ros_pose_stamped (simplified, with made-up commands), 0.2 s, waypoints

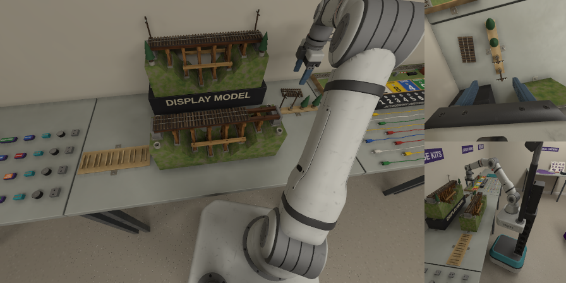R 683 -80 198, -1 1 -100, -98 -19 0, 74. Base. Head 10 57. Camera -7 162 672, 54 10 -84, 17 -98 0
pose: {position: {x: 0.6832, y: -0.0804, z: 0.1983}, orientation: {x: -0.770, y: 0.638, z: 0.004, w: 0.000}}
gripper: {position: 0.0737}
base: {forward: 0.0000, left: 0.0000, turn_left: 0.000}
head: {pan: 0.174, tilt: 0.989}

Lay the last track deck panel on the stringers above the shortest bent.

pose: {position: {x: 0.7475, y: -0.0996, z: 0.1883}, orientation: {x: -0.778, y: 0.628, z: -0.002, w: 0.003}}
base: {forward: 0.0006, left: 0.0000, turn_left: 0.000}
head: {pan: 0.168, tilt: 0.988}
